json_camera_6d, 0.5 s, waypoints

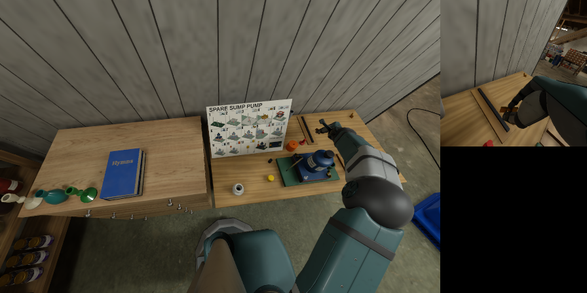R 543 -86 796, -15 8 98, 87 -47 17, 4, tips 16 33 125, 16 58 126, 6 45 63. Base. Head 83 62. Camera 1635, 0 -47 -88
{"arm": {"position": [0.543, -0.086, 0.796], "rotation": [-0.476, -0.879, 0.001, 0.866, -0.469, 0.174], "gripper": 0.004, "thumb": [0.016, 0.033, 0.125], "index": [0.016, 0.058, 0.126], "middle": [0.006, 0.045, 0.063]}, "base": [0.000, 0.000, 0.000], "head": [1.451, 1.081]}

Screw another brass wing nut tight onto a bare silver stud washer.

{"arm": {"position": [0.543, -0.086, 0.797], "rotation": [-0.469, -0.883, 0.004, 0.870, -0.461, 0.172], "gripper": 0.000, "thumb": [0.018, 0.041, 0.123], "index": [0.017, 0.051, 0.123], "middle": [0.006, 0.044, 0.064]}, "base": [-0.016, 0.000, 0.002], "head": [1.450, 1.081]}
